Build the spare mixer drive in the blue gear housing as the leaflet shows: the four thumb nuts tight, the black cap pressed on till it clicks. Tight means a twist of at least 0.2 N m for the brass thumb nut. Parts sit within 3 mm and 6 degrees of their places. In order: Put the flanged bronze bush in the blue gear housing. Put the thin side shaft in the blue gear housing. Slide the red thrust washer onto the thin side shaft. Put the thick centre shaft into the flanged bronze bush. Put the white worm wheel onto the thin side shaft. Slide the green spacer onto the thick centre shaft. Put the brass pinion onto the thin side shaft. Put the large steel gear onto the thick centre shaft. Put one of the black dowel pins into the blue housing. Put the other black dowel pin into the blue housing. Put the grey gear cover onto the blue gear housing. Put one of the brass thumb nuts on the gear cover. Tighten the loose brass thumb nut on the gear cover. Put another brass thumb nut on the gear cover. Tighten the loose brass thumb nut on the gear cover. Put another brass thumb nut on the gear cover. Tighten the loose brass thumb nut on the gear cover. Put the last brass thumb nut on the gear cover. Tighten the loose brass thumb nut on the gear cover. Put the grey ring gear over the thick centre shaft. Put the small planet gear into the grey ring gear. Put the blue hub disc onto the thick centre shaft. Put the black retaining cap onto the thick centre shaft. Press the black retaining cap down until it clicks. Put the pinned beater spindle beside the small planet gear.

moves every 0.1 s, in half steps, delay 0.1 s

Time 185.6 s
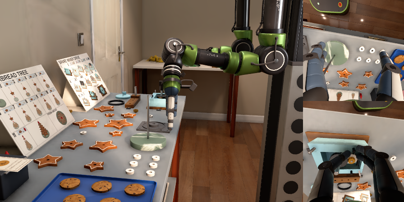C514 R522593661493599491503491400012t500485646i512514647m488513647e611528633 L517579504500600500492500400126t500575645i512426647m488426647e604529525

R502476499
R502472499
R500472500
R500478500
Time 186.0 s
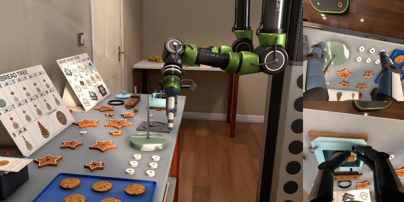C514 R522590660493599491502491400012t500485646i512514646m488514647e611528633 L517579504500600500492500400126t500575645i512426647m488426647e604529525

R501484502
hold
hold
hold
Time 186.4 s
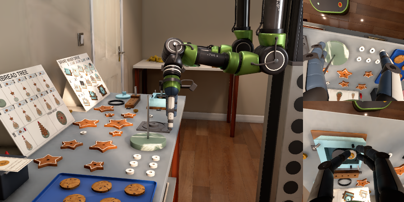C514 R522587661493599491503491400012t500485646i512514646m488514647e611528633 L517579504500600500492500400126t500575645i512426647m488426647e604529525

hold
R501492492500498500500t500492500i500508500m500509500
R497484481500496500500t500484500i500516500m500516500
R494478460500490500500
R489478438502482499500
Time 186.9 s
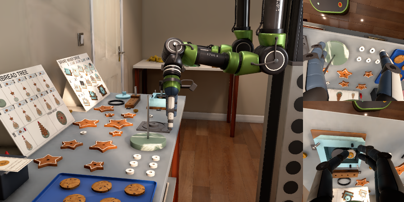C514 R521586660493599491503491400026t500478646i512521646m488521647e611528633 L517579504500600500492500400126t500575645i512426647m488426647e604529525

R482480412502472499500
R476482394503464497500
R473486378503456497500
R470492369503448497500
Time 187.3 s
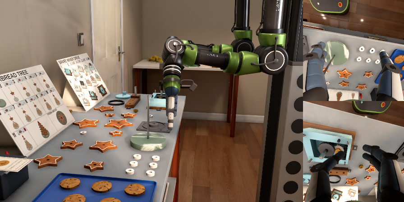C514 R519582647495600492516493402044t500469646i512530646m488530647e610528635 L517579504500600500492500400126t500575645i512426647m488426647e604529525

R472496365504442499500
R471500363504440499500
R472502365503438500500
R471506363503438500500
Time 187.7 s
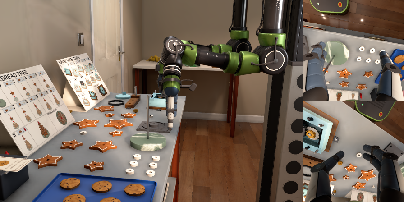C514 R514582626499600494545495411044t500469646i512530646m488530647e606529636 L517579504500600500492500400126t500575645i512426647m488426647e604529525

R471508363503438500500
R471510363504438502500
R471514363504440502500
R472520365504444502500
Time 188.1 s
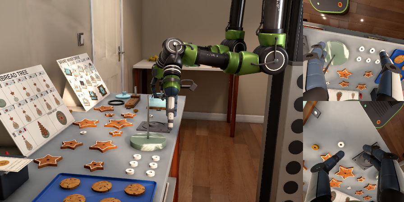C514 R509583604501600497572498431044t500469646i512530646m488530647e598529633 L517579504500600500492500400126t500575645i512426647m488426647e604529525

R473526372501450502500
R475530384501460502500
R482536409500470500500
R487540437500478500500
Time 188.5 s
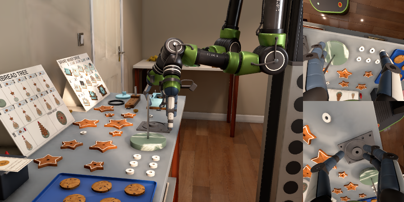C514 R504587583501600500589500455044t500469646i512530646m488530647e590528626 L517579504500600500492500400126t500575645i512426647m488426647e604529525

R494538466
R498532483498494501500
R500520494
R503512500
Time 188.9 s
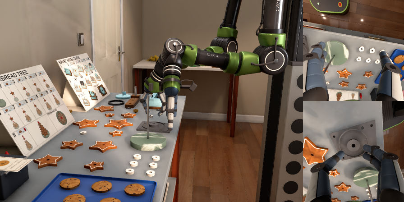C514 R502593575501600501593500463044t500469646i512530646m488530647e586526622 L517579504500600500492500400126t500575645i512426647m488426647e604529525

hold
hold
hold
R501500502
